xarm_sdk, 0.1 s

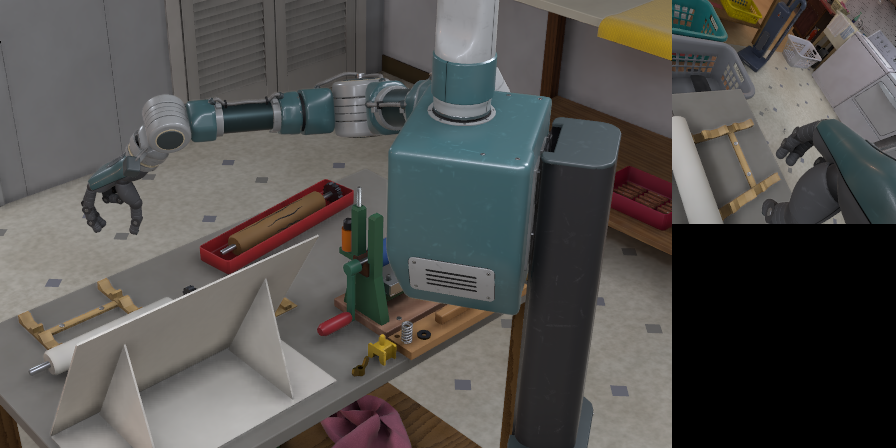R 670 -210 203, 0 -2 -100, 100 6 0, 48, tips 15 16 124, 24 78 125, 6 78 126, -10 40 66, -21 39 60. Base. Camera -156 1136 1116, 26 -82 -51, -95 -30 -1
arm.set_servo_cartesian([669.8, -209.7, 202.5, 179.8, 1.0, 93.2])
arm.set_gripper_position(421)
arm.move_thumb(15.2, 15.5, 124.2)
arm.move_index(24.0, 78.1, 125.4)
arm.move_middle(6.4, 78.1, 125.7)
arm.move_ring(-9.8, 39.9, 66.3)
arm.move_little(-21.0, 38.9, 59.6)
base.move(0.0, 0.0, 0.0)

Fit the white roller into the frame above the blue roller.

arm.set_servo_cartesian([668.4, -203.0, 190.8, 179.9, 0.9, 90.2])
arm.set_gripper_position(512)
arm.move_thumb(15.2, 8.5, 124.2)
arm.move_index(24.0, 85.1, 125.4)
arm.move_middle(6.4, 85.1, 125.7)
arm.move_little(-21.6, 38.7, 59.6)
